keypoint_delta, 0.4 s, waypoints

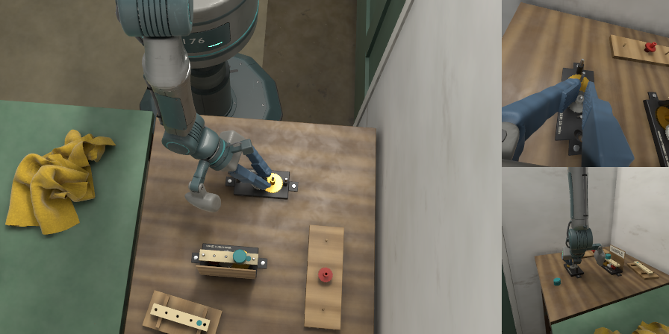R 28 1274 404, 68 70 -22, -29 -1 -96, 10. Base. Camera 1315, 0 94 33, 100 0 0

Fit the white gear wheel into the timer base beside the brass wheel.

R500500500504500515495500486 B500500500
